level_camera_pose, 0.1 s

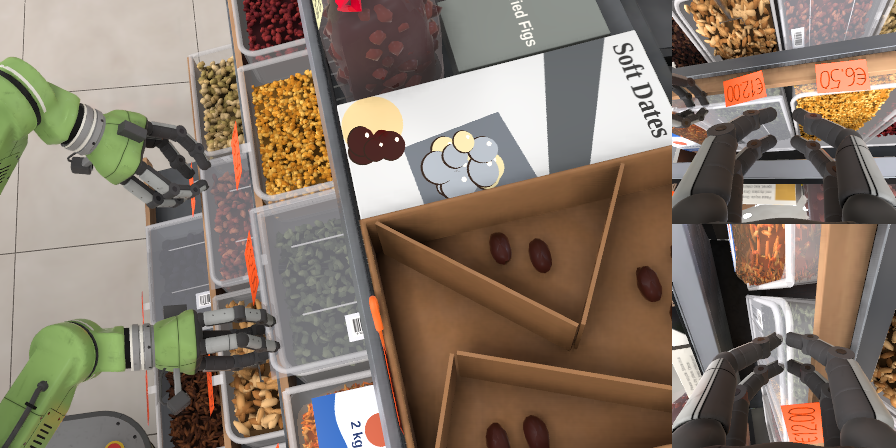R -19 960 367, 98 13 16, -13 99 -2, 0, tips 18 -8 145, 18 8 144, -18 8 146, -18 -8 144. L -132 881 563, 75 66 3, 1 -6 100, 16, tips 18 17 147, 18 -16 146, -18 -16 147, -18 16 147. Camera 2070, 7 87 49, 100 -8 0
R495740342598513516487599498000t500500500i500500500m500500500r500500500 L467720391575566503501494600016t500500500i500500500m500500500r500500500

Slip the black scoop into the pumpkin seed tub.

R495741342598514516486599497000t500505498i500485492m500492497r500510496 L467720391575566503501495600017i500499500
